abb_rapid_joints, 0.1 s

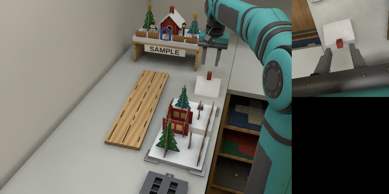R joints 37 0 100 0 80 20, 537 -358 958, 0 1 -100, 84 55 1, 40. Camera -29 444 1497, 62 -51 -60, -64 -77 -1
MoveAbsJ [37.1,0.0,100.0,0.4,79.9,19.7], vmax, fine, tool0;
g_MoveTo 40.5;

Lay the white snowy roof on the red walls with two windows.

MoveAbsJ [37.8,0.9,101.0,0.1,77.7,19.0], vmax, fine, tool0;
